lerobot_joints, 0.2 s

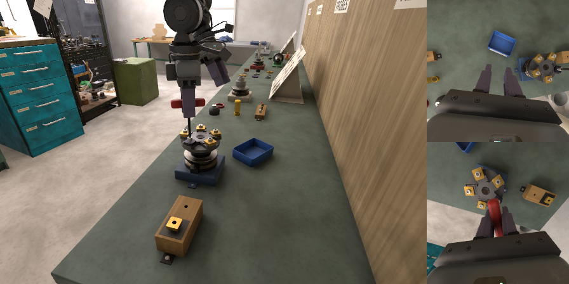R joints 88 -7 -123 97 -57 -6 -16, 324 57 218, 0 0 -100, 49 -87 -1, 21. L joints 47 81 -96 129 -15 -39 -93, 350 295 235, 47 -15 -87, -31 -95 0, 30. Torso joints 647. Base. Camera 526 -423 424, -24 84 -50, 96 28 1
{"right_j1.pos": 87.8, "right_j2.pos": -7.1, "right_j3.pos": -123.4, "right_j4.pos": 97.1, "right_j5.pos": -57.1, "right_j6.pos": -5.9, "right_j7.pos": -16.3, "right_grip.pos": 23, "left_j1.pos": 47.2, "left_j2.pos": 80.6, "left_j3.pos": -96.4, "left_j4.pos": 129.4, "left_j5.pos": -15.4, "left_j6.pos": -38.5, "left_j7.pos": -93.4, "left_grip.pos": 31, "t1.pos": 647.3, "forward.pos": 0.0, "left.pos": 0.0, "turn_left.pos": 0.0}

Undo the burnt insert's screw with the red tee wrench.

{"right_j1.pos": 87.1, "right_j2.pos": -7.6, "right_j3.pos": -123.8, "right_j4.pos": 96.1, "right_j5.pos": -57.3, "right_j6.pos": -6.0, "right_j7.pos": -43.1, "right_grip.pos": 0, "left_j1.pos": 46.7, "left_j2.pos": 80.0, "left_j3.pos": -96.7, "left_j4.pos": 128.7, "left_j5.pos": -14.4, "left_j6.pos": -38.5, "left_j7.pos": -94.0, "left_grip.pos": 31, "t1.pos": 651.8, "forward.pos": 0.0, "left.pos": 0.1, "turn_left.pos": 0.0}
